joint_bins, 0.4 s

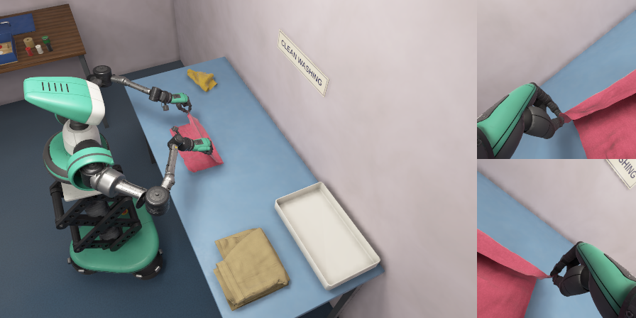R joints 90 53 -87 117 30 -70 77, 583 -146 921, 29 -1 -96, 96 -4 29, 0, tips 10 45 121, 17 50 124, 6 45 63, -10 43 56, -22 42 51. L joints 82 59 -78 115 33 -61 66, 595 184 920, 30 -1 -96, -95 3 -30, 0, tips 16 -39 123, 17 -53 124, 7 -45 62, -10 -43 56, -22 -42 51. Torso joints 207. Base. Camera 190 -1274 2320, 28 57 -77, 91 -42 2

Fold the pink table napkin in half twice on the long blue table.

109 140 117 156 72 123 159 0 128 128 128 128 128 128 128 128 128 128 128 128 128 128 128 107 146 119 157 69 135 168 0 128 128 128 128 128 128 128 128 128 128 128 128 128 128 128 128 128 128 128
